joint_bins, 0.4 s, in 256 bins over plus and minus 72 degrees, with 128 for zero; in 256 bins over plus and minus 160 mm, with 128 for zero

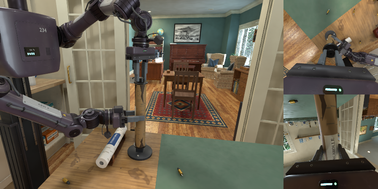R joints 59 21 -115 78 52 -23 67, 615 56 188, 86 52 -1, -52 86 0, 46. L joints 118 -2 -130 53 -75 46 -68, 612 57 352, -1 0 -100, -49 -87 1, 26. Torso joints 861. Base. Camera 842 -543 473, -34 90 -29, 94 35 1

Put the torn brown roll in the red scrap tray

128 128 128 128 128 128 128 94 128 127 128 128 128 128 213 0 127 128 128 128
